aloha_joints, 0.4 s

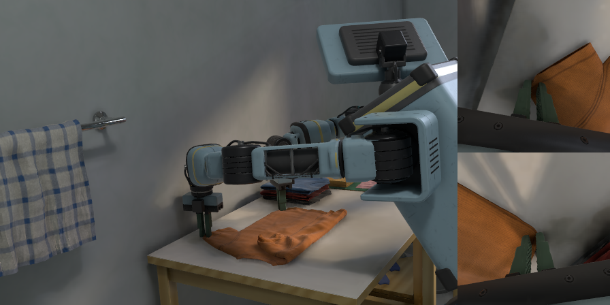R joints 120 31 -98 85 88 -80 9, 578 -168 764, 0 1 -100, 71 -71 -1, 9. L joints 120 16 -99 54 94 -80 -39, 665 152 764, 1 0 -100, -97 -24 0, 10. Torso joints 314. Base. Camera -269 1327 1280, 57 -80 -18, -82 -56 -7
[2.093, 0.277, -1.735, 0.936, 1.635, -1.388, -0.674, 0.09, 2.088, 0.542, -1.705, 1.488, 1.537, -1.397, 0.165, 0.09, 0.314, 0.000, 0.000, 0.000]

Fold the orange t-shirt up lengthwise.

[2.090, 0.283, -1.737, 0.954, 1.632, -1.387, -0.662, 0.01, 2.084, 0.541, -1.707, 1.502, 1.529, -1.392, 0.180, 0.00, 0.314, 0.000, 0.000, 0.000]
